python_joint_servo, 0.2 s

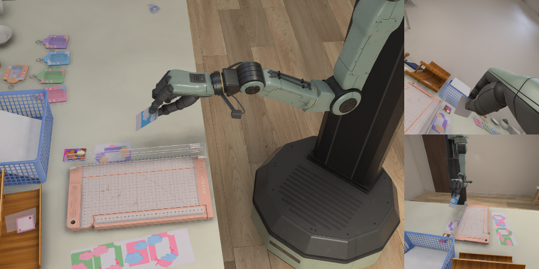R joints 32 1 122 -19 -44 15, 570 -346 168, 50 -50 -71, 51 -50 70, 0, tips 19 48 149, 22 66 151, 8 53 80, -13 50 71. Torso joints 518. Camera 1242 338 1173, -51 -40 -76, -63 78 1
arm.servo_j([0.554, 0.022, 2.136, -0.324, -0.761, 0.269])
arm.gripper.move(0.000)
arm.move_thumb(0.019, 0.048, 0.149)
arm.move_index(0.022, 0.066, 0.151)
arm.move_middle(0.008, 0.053, 0.080)
arm.move_ring(-0.013, 0.050, 0.071)
torso.move(0.518)

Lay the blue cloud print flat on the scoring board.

arm.servo_j([0.482, 0.122, 2.029, -0.419, -0.772, 0.350])
arm.move_thumb(0.020, 0.056, 0.147)
arm.move_index(0.023, 0.057, 0.148)
arm.move_middle(0.008, 0.053, 0.081)
